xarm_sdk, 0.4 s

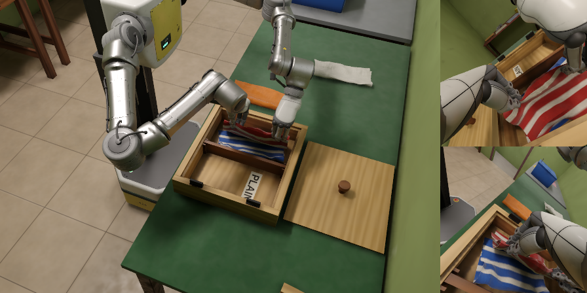R 475 -218 93, 0 -7 -100, 0 100 -7, 0, tips 17 41 136, 26 56 136, 7 57 137, -11 52 132. L 632 -219 94, 0 -7 -100, 0 100 -7, 0, tips 17 -42 135, 26 -53 135, 7 -54 136, -11 -52 132. Base. Camera 751 -1080 1064, -23 59 -77, 93 37 1
right.set_servo_cartesian([475.2, -218.4, 93.3, -175.8, -0.1, 179.9])
right.set_gripper_position(0)
right.move_thumb(16.8, 41.0, 136.5)
right.move_index(25.6, 55.6, 136.2)
right.move_middle(6.7, 57.2, 137.3)
right.move_ring(-11.2, 52.0, 131.7)
left.set_servo_cartesian([631.9, -218.7, 94.1, -175.7, -0.2, 180.0])
left.set_gripper_position(0)
left.move_thumb(17.0, -41.5, 135.2)
left.move_index(26.2, -52.9, 135.4)
left.move_middle(7.1, -54.5, 135.8)
left.move_ring(-11.4, -51.5, 131.6)
base.move(0.0, 0.0, 0.0)

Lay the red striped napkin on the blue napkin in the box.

right.set_servo_cartesian([475.4, -240.5, 69.5, -172.9, -0.1, 179.9])
right.set_gripper_position(3)
right.move_thumb(18.8, 59.1, 130.5)
right.move_index(23.4, 47.7, 133.5)
right.move_middle(6.3, 49.9, 133.9)
right.move_ring(-11.2, 52.0, 131.5)
left.set_servo_cartesian([632.3, -240.7, 70.4, -173.5, 0.1, 179.9])
left.move_thumb(18.9, -55.4, 131.2)
left.move_index(23.6, -45.6, 132.6)
left.move_middle(6.6, -50.1, 133.6)
left.move_ring(-11.4, -52.2, 131.5)
